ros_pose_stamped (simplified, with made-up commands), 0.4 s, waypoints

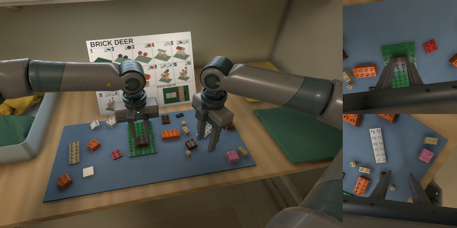R 524 -336 59, 0 0 -100, -91 -42 0, 48. L 578 -121 34, 1 0 -100, -11 99 0, 31. Camera 94 -183 585, 74 -7 -67, -10 -100 -1
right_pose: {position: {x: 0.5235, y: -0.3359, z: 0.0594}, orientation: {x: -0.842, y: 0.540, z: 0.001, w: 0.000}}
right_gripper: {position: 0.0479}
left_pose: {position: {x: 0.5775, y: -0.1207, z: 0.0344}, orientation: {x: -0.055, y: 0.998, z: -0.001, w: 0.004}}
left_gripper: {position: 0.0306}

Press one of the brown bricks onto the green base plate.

right_pose: {position: {x: 0.5330, y: -0.3242, z: 0.0609}, orientation: {x: -0.835, y: 0.551, z: 0.002, w: 0.000}}
left_pose: {position: {x: 0.5774, y: -0.1196, z: 0.0344}, orientation: {x: -0.056, y: 0.998, z: 0.001, w: 0.004}}
left_gripper: {position: 0.0436}
